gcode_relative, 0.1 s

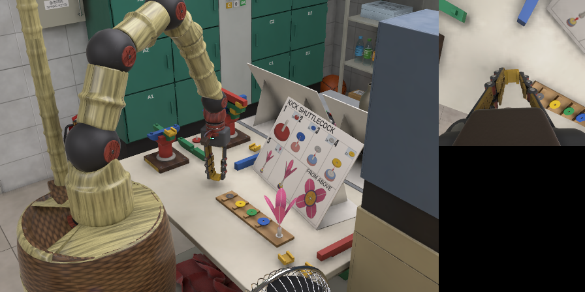R 506 293 49, 0 0 -100, 63 -78 0, 33. Base. Camera -177 -1082 983, 40 79 -47, 88 -47 -3

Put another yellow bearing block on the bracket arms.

G91 G1 X-1.3 Y7.4 Z19.1 A0.0 B0.0 C-1.6 S23.4
